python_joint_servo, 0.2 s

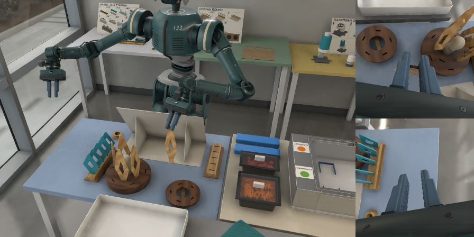R joints 46 50 -26 81 -109 73 -20, 610 -362 314, 55 32 -77, 50 -87 -1, 21. L joints 29 46 -33 119 -153 77 42, 523 238 264, 70 -4 -72, -5 -100 1, 15. Torso joints 494. Base. Camera 1473 817 1055, -72 -41 -56, -48 88 -2
right.servo_j([0.810, 0.867, -0.445, 1.412, -1.905, 1.279, -0.346])
right.gripper.move(0.021)
left.servo_j([0.499, 0.795, -0.582, 2.082, -2.662, 1.349, 0.735])
left.gripper.move(0.015)
torso.move(0.494)
base.move(0.000, 0.000, 0.000)

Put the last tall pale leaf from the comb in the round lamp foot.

left.servo_j([0.600, 0.677, -0.656, 1.969, -2.647, 1.336, 0.648])
left.gripper.move(0.000)
